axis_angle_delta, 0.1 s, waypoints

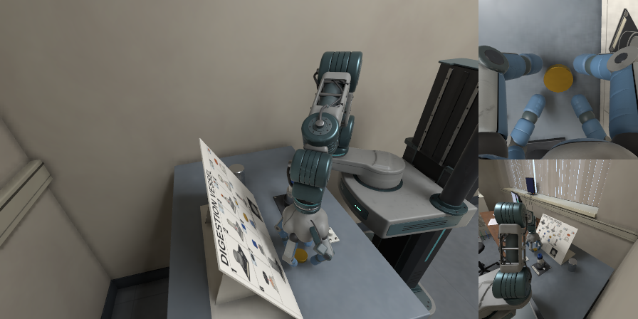R 425 246 32, 2 2 -100, 67 -74 0, 55, tips 0 -37 157, 37 0 157, 0 37 157, -37 0 157. Base. Camera 588 607 572, -5 -84 -54, -99 11 -7

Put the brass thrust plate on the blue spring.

position: 0.0 0.0 -1.2; rotation: -0.89 0.46 0.02 0.7; gripper: 5.6; thumb: 0.0 0.0 0.0; index: 0.0 0.0 0.0; middle: 0.0 0.1 0.0; ring: 0.0 0.0 0.0
base: 0.1 0.0 0.0
